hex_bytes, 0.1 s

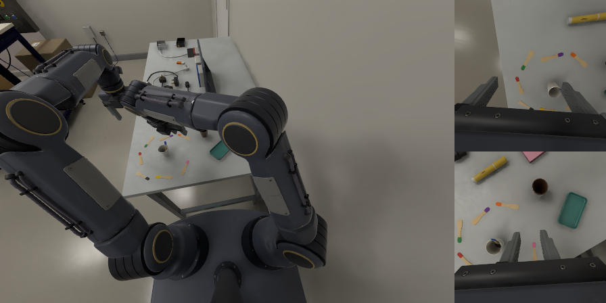R -189 460 397, 15 94 32, 97 -8 -23, 33. L -385 442 465, 0 100 0, 100 0 8, 110. Camera 618, 0 84 55, 100 0 0

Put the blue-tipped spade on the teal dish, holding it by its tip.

7676FF7EE7C0882866B27800800800800800800000
